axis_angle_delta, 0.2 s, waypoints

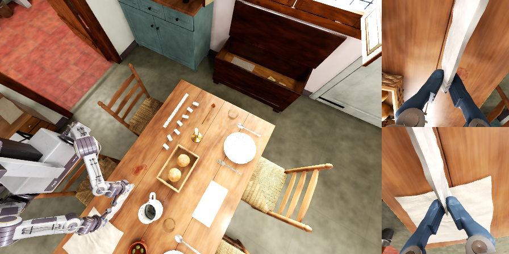R 405 -126 888, 0 -8 -100, 100 -1 0, 2. L 407 94 889, 0 8 -100, -100 1 0, 2. Base. Camera 776 336 1927, -21 27 -94, 85 52 -5

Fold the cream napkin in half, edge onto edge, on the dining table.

right position: -0.4 -0.1 -0.7; rotation: -0.84 -0.50 -0.20 0.1; gripper: 0.0
left position: -0.4 0.1 -0.7; rotation: 0.85 -0.53 0.05 0.2; gripper: 0.5
